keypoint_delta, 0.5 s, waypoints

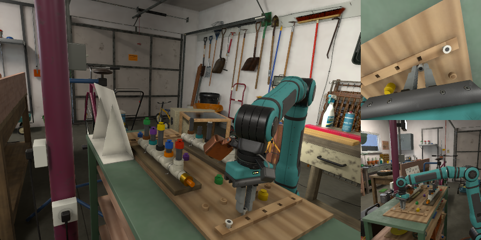R 185 332 494, 0 100 0, -94 0 -34, 17. Camera 376, 1 22 98, 100 -6 0

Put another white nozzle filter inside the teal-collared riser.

R499467507496499498505499501
